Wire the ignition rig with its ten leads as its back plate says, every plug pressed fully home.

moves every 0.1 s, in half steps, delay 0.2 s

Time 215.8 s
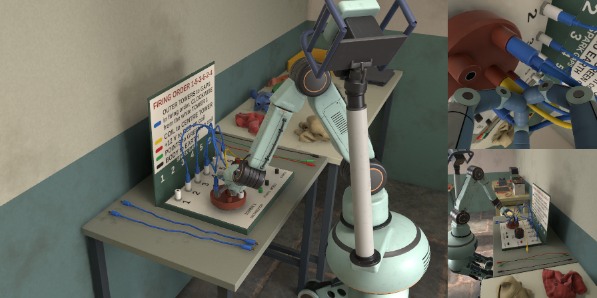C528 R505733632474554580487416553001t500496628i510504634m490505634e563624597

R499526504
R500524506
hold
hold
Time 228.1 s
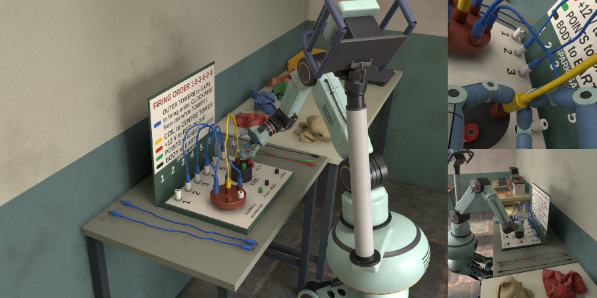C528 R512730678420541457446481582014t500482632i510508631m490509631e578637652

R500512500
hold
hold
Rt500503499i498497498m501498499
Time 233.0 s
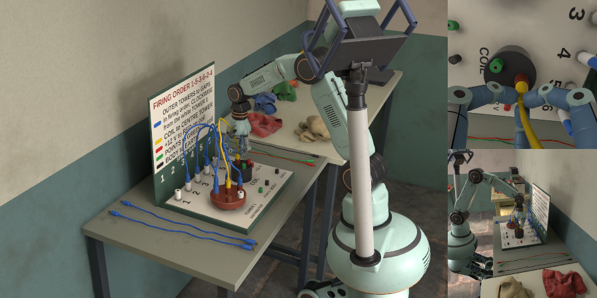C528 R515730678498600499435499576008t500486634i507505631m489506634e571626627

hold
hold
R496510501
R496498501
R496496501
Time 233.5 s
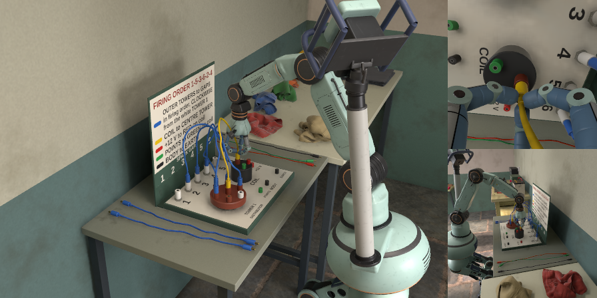C528 R515731678498600499435499576008t500486634i507505631m489506634e571626627

hold
Rt500526477i474483469m531483464
hold
Ri474484469
Rt500520484i480487479m525486475
R497500500t500507493i496496493m510495490
Rt500497498i508503500m497503497
Rt500495499i510504501m495504498
Rt500495499i510505502m494505500
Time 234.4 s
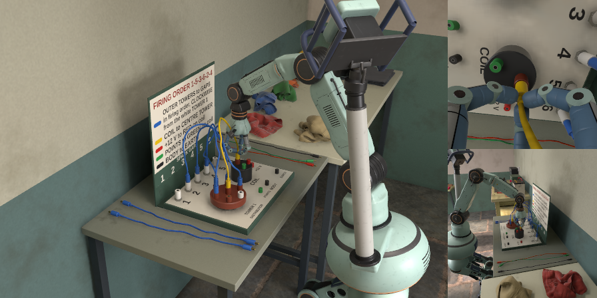C528 R515730678498600498435500576008t500486634i507505632m489505634e571626627

Rt500497500i505503501m496503501
Rt500495500i505503501m495503501
R500500500496500507500i503502500
R501500501490500516500
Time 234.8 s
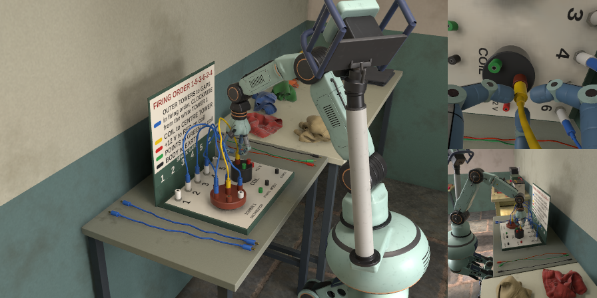C528 R514730678497600499435499576021t500481633i516509633m484509632e571626627

R504498504486500526500
R506498503481500534500
R506500503477500544500
R507500504474500550500
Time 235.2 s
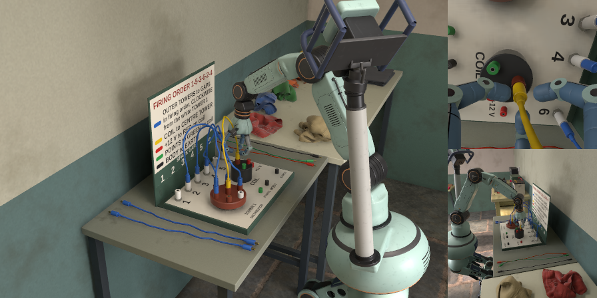C528 R514730678490599494435498576030t500477633i520511633m481512633e574625628

R507500507472500551500
R506500506471500553500
R503502506472500551500
R503502506472500551500
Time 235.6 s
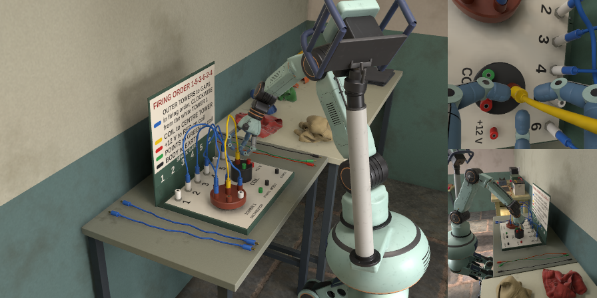C528 R515730678454585475438490578030t500477633i520511633m480512633e578625633

R504502504475500546500
R503500503478500540500
R501500501485500530500
R500502500490500519500
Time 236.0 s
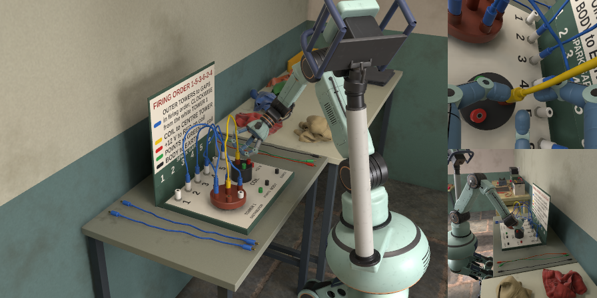C528 R515729679428557461443483580030t500477633i520511633m480512633e579632645

R500502500496500510500
hold
hold
hold
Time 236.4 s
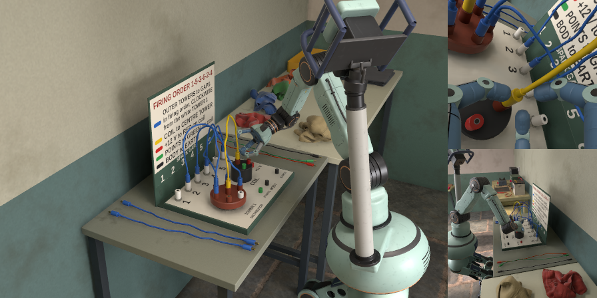C528 R515729679420541457446481582030t500477633i520511633m480512633e579637652

R514492508t500504499i497498498m504498498
R533480515t500512494i487492491m514492491
R555470518t500505498i495497497m505497497
R572464512t500511494i486492491m513492491
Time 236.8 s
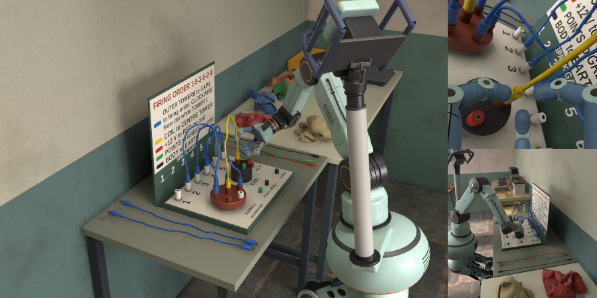C528 R517727680420541457446481582026t500479632i518511632m482511632e580636652

R577466478506496491500t500500501i499500502m501499501
R570474437514492480500t500506497i491495496m509495495
R545480399522486466500t500493505i508505507m492505507
R518488378528482457500
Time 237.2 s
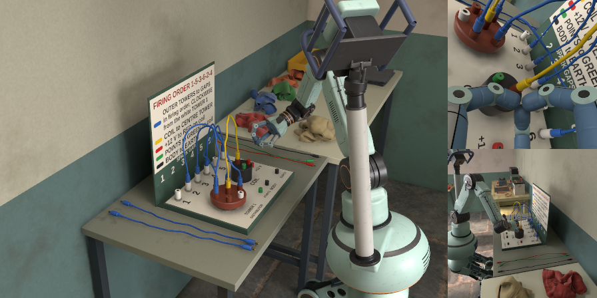C528 R532721679422546457444480581005t500488628i508504627m492505627e587631648

R497494371530478451500
R487496373529476450500
R481498373528474451500
R477500374523472453500
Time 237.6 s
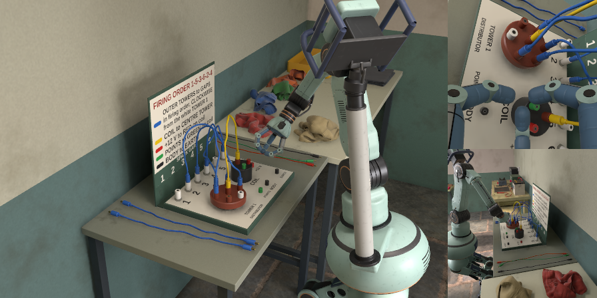C528 R536719657442571460431484571018t500482632i514508632m486508632e590616620

R471502375520472453500
R467504376519472452500
R464510379516472454500
R461514379513472455500
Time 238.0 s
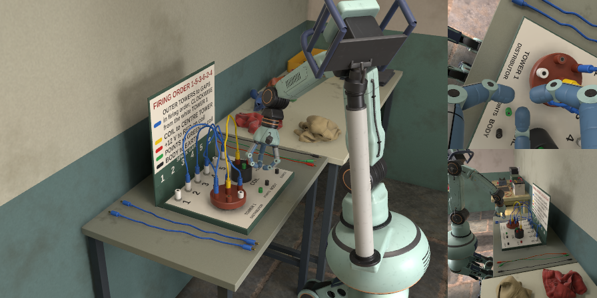C528 R532720626484594469414503552021t500481633i516509633m484509633e598612602

R460524378509472453500
R461536382506474453500
R463552386505472452500
R467566393504474453500
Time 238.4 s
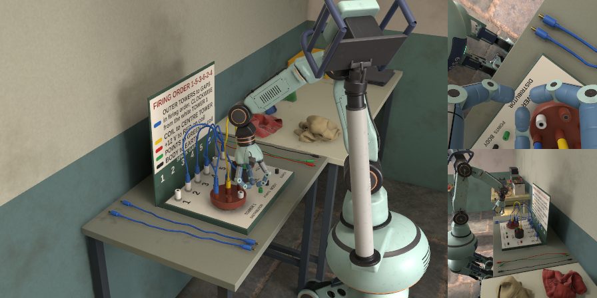C528 R525724601522596481411528535021t500481633i516509633m484509633e586615605

R473580407501478456500
R479588421499482463500
R485586441498488476500
R492578462497494489500
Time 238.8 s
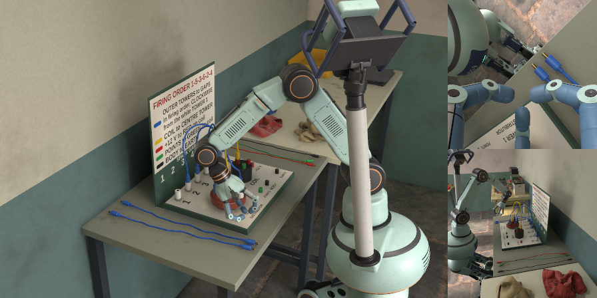C528 R519736582552585490418553522021t500481633i516509633m484509633e555630598

R498560484
R500544497
R499524501
hold
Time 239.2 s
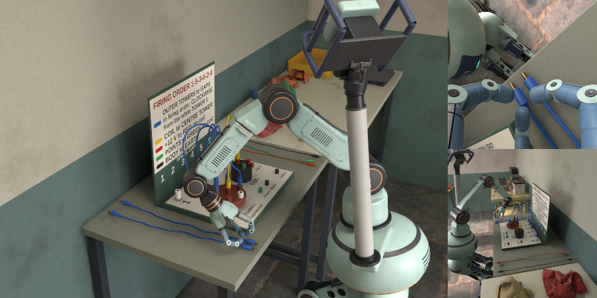C528 R517753573562578493424562517021t500481633i516509633m484509633e540644592

hold
hold
R499512501500496500500
R499526501497492500500
R500528500
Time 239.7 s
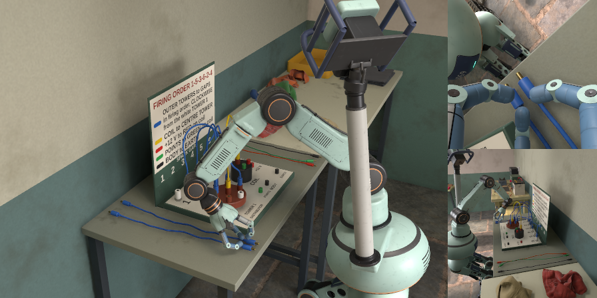C528 R517755573562578493424562517021t500481633i516509633m484509633e539645592

R500522500
R500512497
R498504493
R496502490
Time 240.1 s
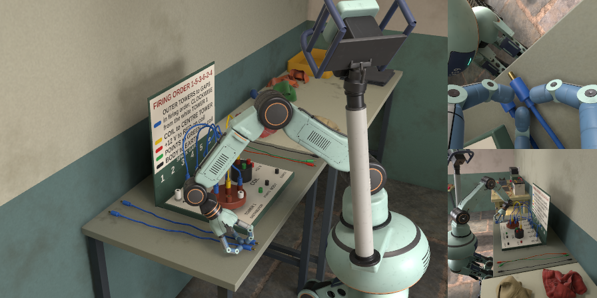C528 R517760574562578494423562513021t500481633i516509633m484509633e537648592

R497502492
R500506497
R501510501
hold
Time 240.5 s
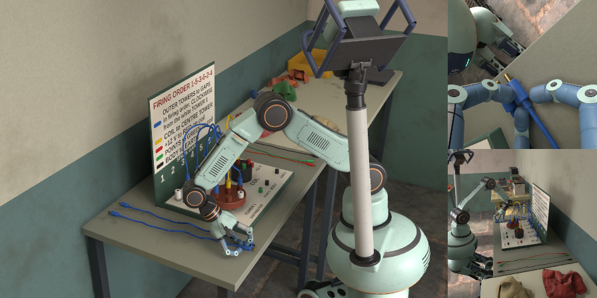C528 R517761572562578494423562514021t500481633i516509633m483509633e536649591

Rm501502500
Ri500502500m501503500
Rm501504500
Ri500503501
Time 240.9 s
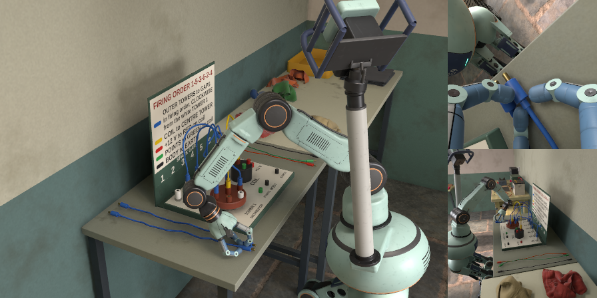C528 R516761572562578494423562514020t500481633i516508632m484507632e536649591

Rm501504501
Rt500505500i496500501m504500501
R501504501i496499500
Rt500505500i495499500m504499501
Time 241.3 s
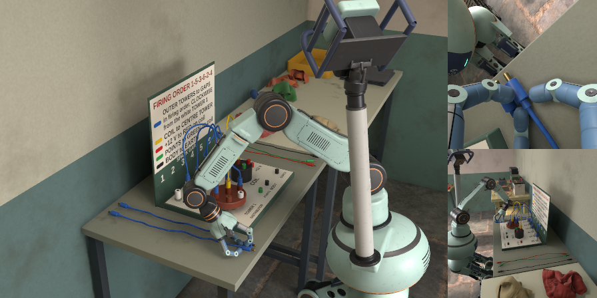C528 R516761572562579494423562514020t500481633i516508632m484508632e536649591

Rt500499500i495498500m500502500
Ri496498500
R501508499i496497500
Rt500502499i497498498m504500499
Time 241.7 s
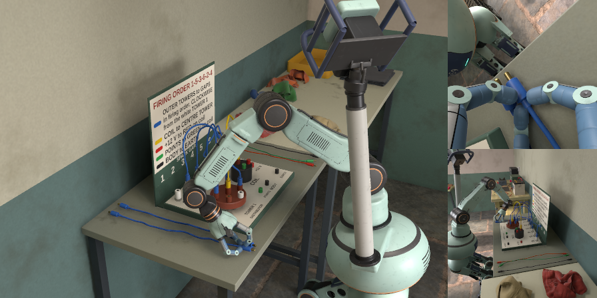C528 R517761572562578494423562514014t500485633i512507633m486507633e536649591

Rt500504498i496498497m506499498
hold
hold
hold
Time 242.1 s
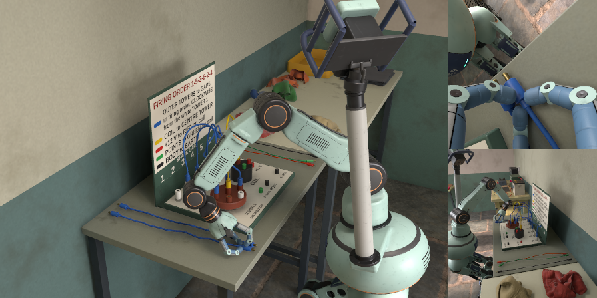C528 R516762572562578494423562514013t500484632i510505633m485506632e536650591

hold
hold
hold
R503486500
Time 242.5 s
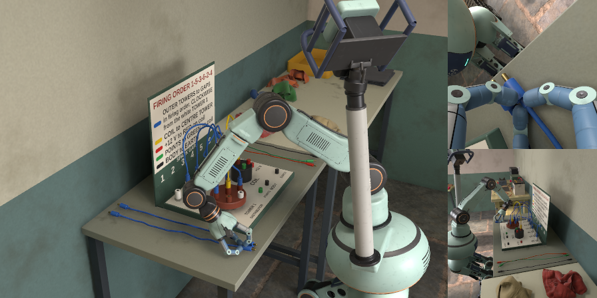C528 R516762572562578494423562514010t500486631i509505631m486505632e536650591

R504464501
R511444511499498501500t500502500i496498498m505499498
R522432521496496507500i495498497m506499497
R537426536489492520500t500502499i494497496m506498496
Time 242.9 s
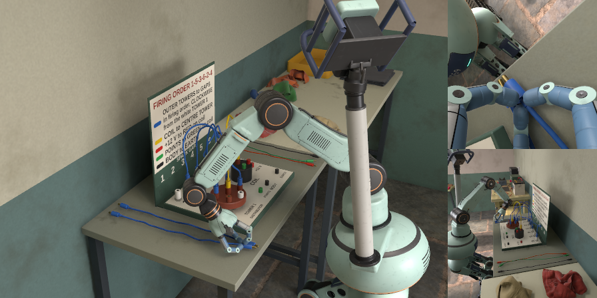C528 R517759572562578494423562514009t500487630i509505632m487506632e538647591

R555426550482486533500t500502499m507498496
R566432558479482544500t500503499i493497495m508497495
R565436560480478550500t500503499i492497494
R559430566480476553500i491496493m509496494
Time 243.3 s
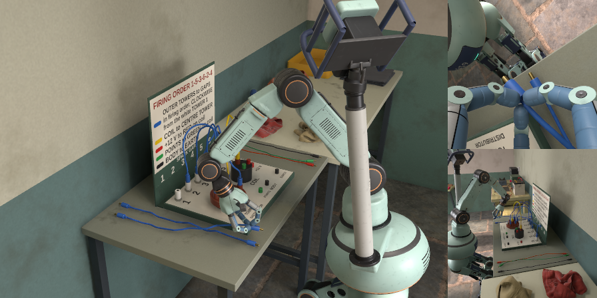C528 R524743580550586491414551504008t500488630i509504632m487506632e555630597

R548426566480476553500t500502499
R509424559482474553500t500502499i490497493m510496493
R468424550487474554500i489497492
R443426545488476555500t500502499i489497492m511496492
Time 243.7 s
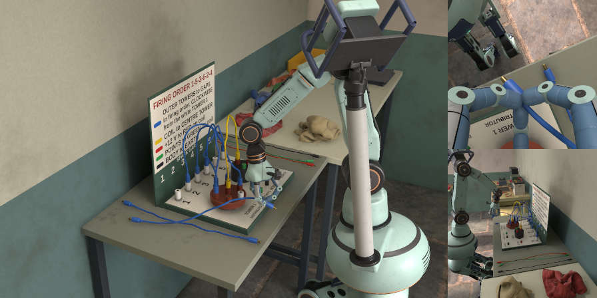C528 R536729593516597481402513483005t500491629i509502631m488505632e593613604

R437430542488476555500t500504499i487496491m514495491
R434434542490476557500t500505498i486495490
R434440545491478558500m515495490
R433448552492478560500t500506497i484494488m516494488
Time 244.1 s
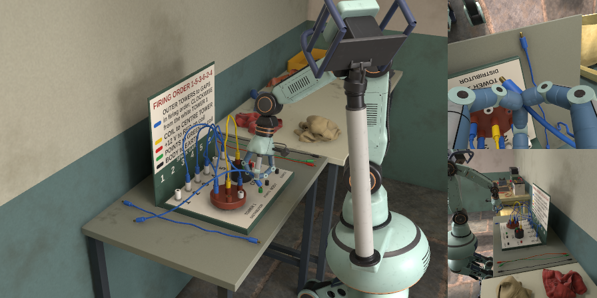C528 R525713603480594471410471467004t500492628i509502631m488504632e610611599

R436466558495480557500i483493488
R447508555498486551500t500506497i483493487m517493487
R464552546498490540500
R483572526500494523500
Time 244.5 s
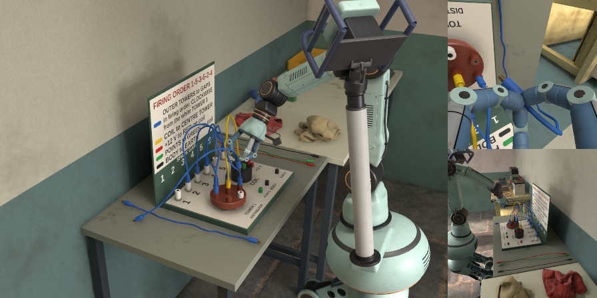C528 R512702611453579461433439458003t500493628i509503632m489504633e606611598

R493578510
R500574500t500506497i482492486m517493486
R501568499500500500500
R501558499
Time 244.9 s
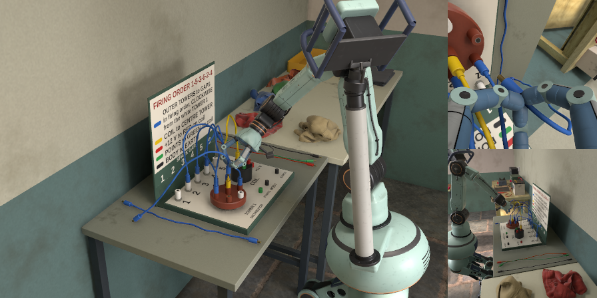C528 R505714620438566457452425455003t500494628i509503633m489503633e592613607

R501544499
R501524499t500504499i486495490m514495490
Rm513495490
hold
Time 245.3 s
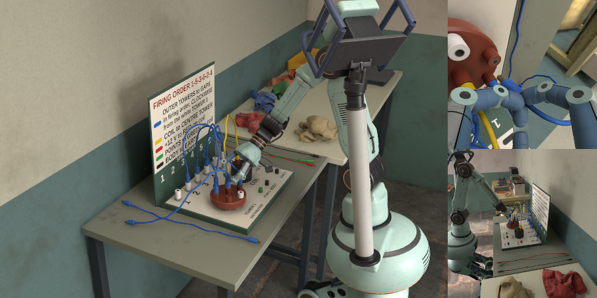C528 R505727620438565457452425455003t500494629i509502633m489503633e584616613

Rm514495490
hold
hold
hold
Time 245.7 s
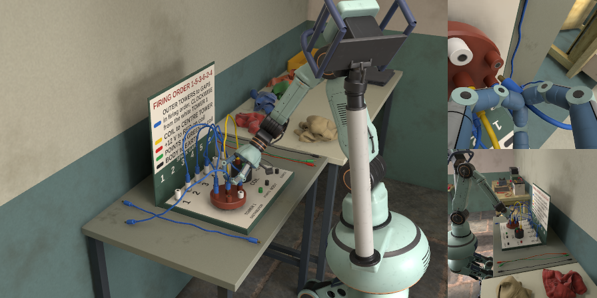C528 R505728620438565457452425455002t500494629i509503633m489504634e584617614

hold
hold
hold
R501504499493500499500
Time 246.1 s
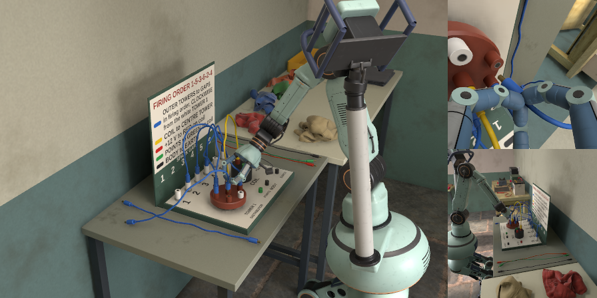C528 R505728619438566457452425455002t500494629i509503634m489504634e584617614

R504510499487500496500
R506512500486500495500
R507512498486500495500
R501510499t500505498i484494489m514494489
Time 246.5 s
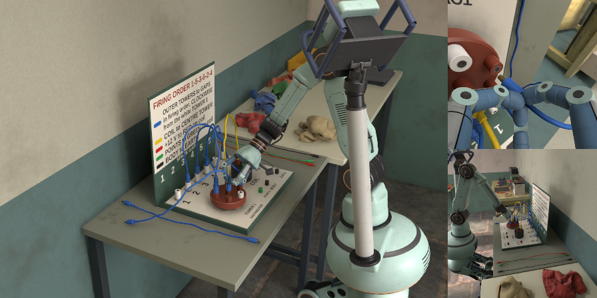C528 R505729619439564453451423459002t500494629i509503634m489504634e582618615

R497508500t500506497i483493487m516493487
R496506499t500507496i481492485m517492486
R494506500t500508495i481491484m518492484
R493506499
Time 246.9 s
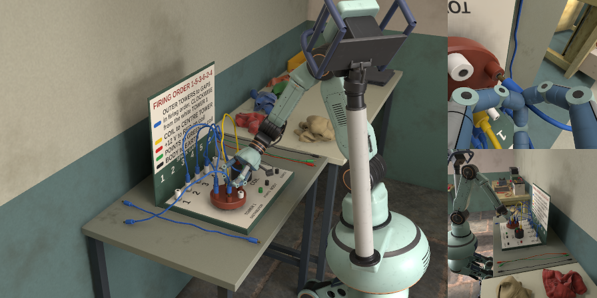C528 R506731619441563450449422463002t500494629i509503634m489504634e579619618

R494506500
R497506500
R500506500
R503506500
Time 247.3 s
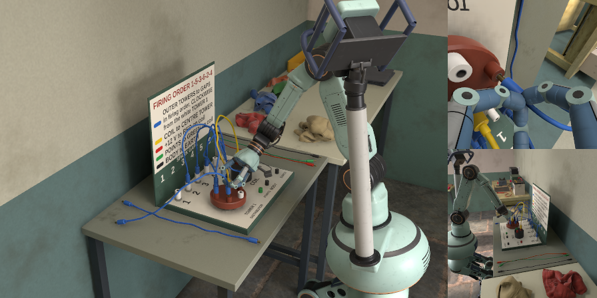C528 R504732619441563450449423462002t500495629i509503634m489504634e578620618

R504506501
hold
hold
hold
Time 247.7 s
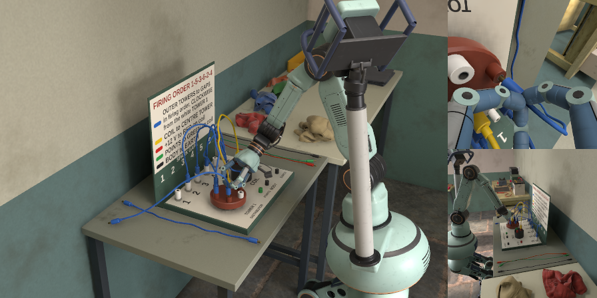C528 R505732619441563450449422462002t500495629i509503634m489504634e578620619

hold
hold
hold
hold
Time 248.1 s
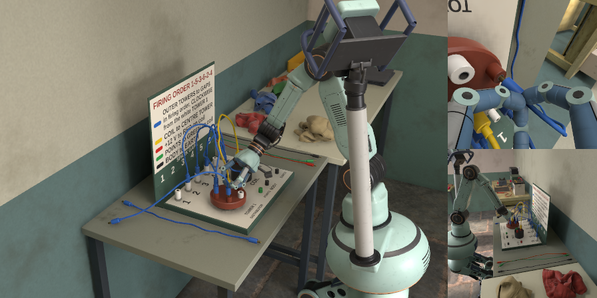C528 R505732619441563450449422462002t500495629i509503634m489504634e578620619

hold
R504510501496500504500
R506518503492500509500
R503520503
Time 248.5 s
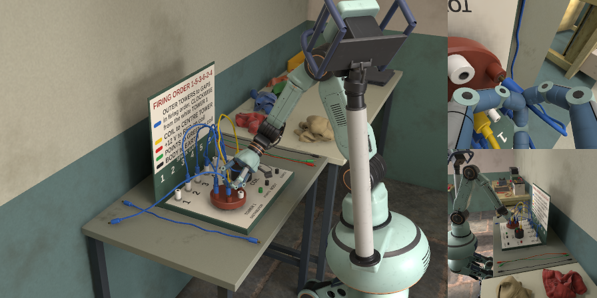C528 R505732619441563450449422462002t500495629i509503634m489504634e578620619

R503518500
R501520499i480490484m518490485
R500522500
R500522500
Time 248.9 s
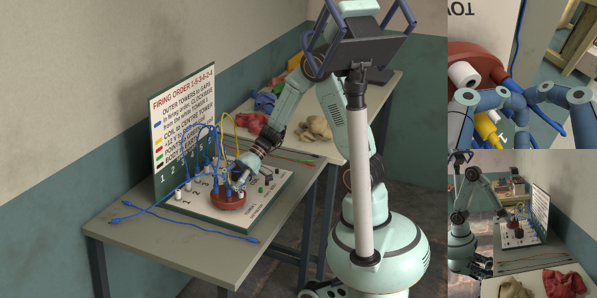C528 R505735619438559448453419464002t500496629i510504634m489505634e575622622

R500526500
R499526499499502499500
hold
R497522497t500504497
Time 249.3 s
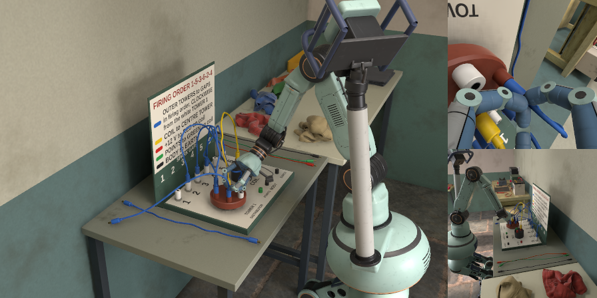C528 R506736619438559448453419464002t500498628i510506634m489508633e574623623

hold
R497520497
R497508497
R497496497
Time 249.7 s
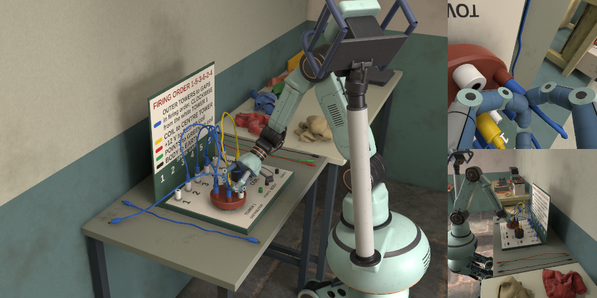C528 R506736619438559449453419464002t500498628i510507634m489508633e574623622

R497494497
Rm518490484
Rt500507495i479490483m519490484
hold
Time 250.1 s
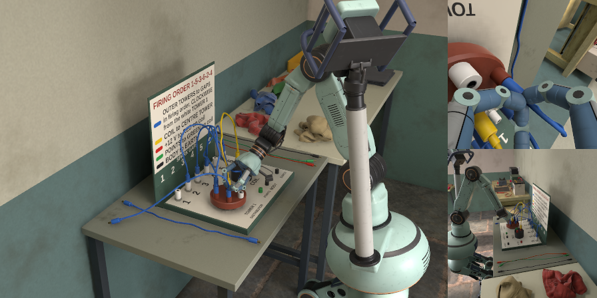C528 R505735619438560449452420464002t500495629i510503635m490505634e575622621

hold
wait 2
Rt500507496i480491484m518491485
Rt500500499i488496490m511495490
Rt500492502i500502496m500501496
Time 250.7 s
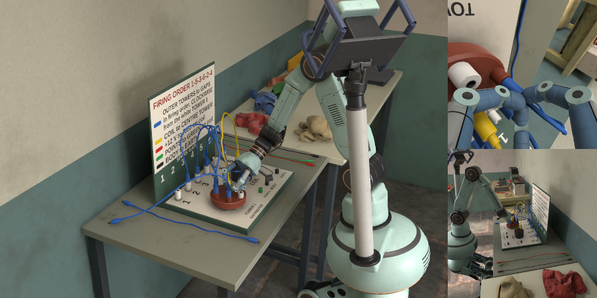C528 R505735619438559448452420465001t500495629i510503635m490504634e575622622

Rt500488503i505506498m495504498
R501500501t500489504i506507499m495506499
Rt500490504i506506500m494505500
Rt500492503i503502500
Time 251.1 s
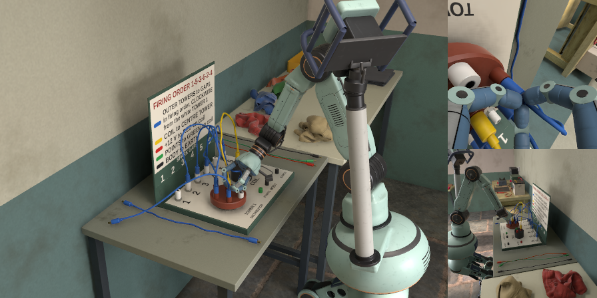C528 R505735619438559448452420465009t500489630i512506632m488507632e575622621

Rt500498501
Ri499499500
Rt500501500
Rm499499501
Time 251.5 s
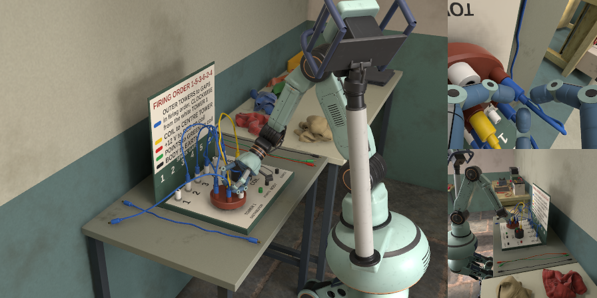C528 R505735619438559448452420465021t500482633i516509632m484511632e575622621

Rm499498501
hold
R506494503t500496500i504502500m496500500
R516482507
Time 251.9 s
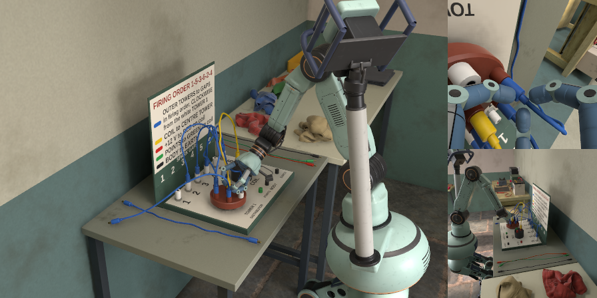C528 R505735619438559448452420465020t500483632i515509632m483510633e575622621

R530464507m496501500
R544442501
R546424484501498504500
R533408460510494507500
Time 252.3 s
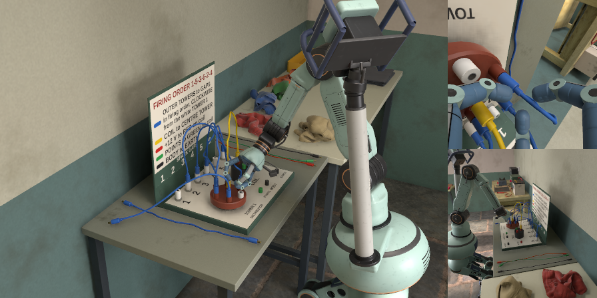C528 R510729620438559448452420465028t500479633i518510632m480511633e580619619

R505410443521486512500m502500499
R465422444534476519500
R433440454543470525500
R416454463546468525500
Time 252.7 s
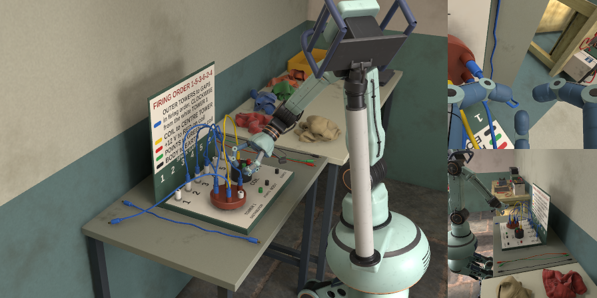C528 R515713612438561451458421455028t500479632i519511632m479511633e598612602

R412466470547468523500
R406474473548468525500
R405484477548468522500
R402492480550466520500
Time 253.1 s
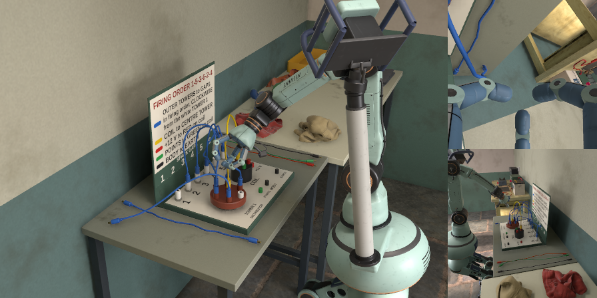C528 R499702604437565458485437424028t500478632i519511632m481511632e603611601

R399498483550466520500
R402506486548466519500
R402512489550466518500
R402518492551466516500
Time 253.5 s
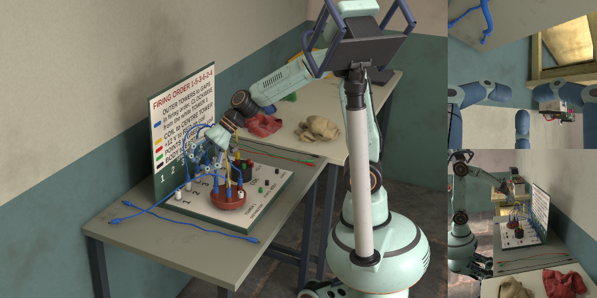C528 R478700600437570467514468406028t500478632i519511632m481511632e592613605

R402522492553466515500
R405526492550466512500
R404530493551464511500
R407534496552464509500
